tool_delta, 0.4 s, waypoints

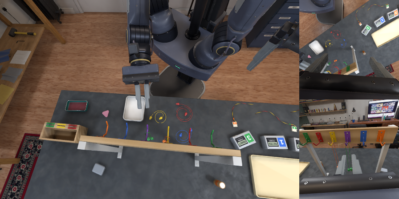R -46 419 147, 6 26 -96, -100 0 -6, 13. L 233 248 127, 0 100 0, 74 0 -67, 110. Camera 1570, -6 93 36, 100 6 0

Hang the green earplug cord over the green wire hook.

R498501577501500500500 L499500500
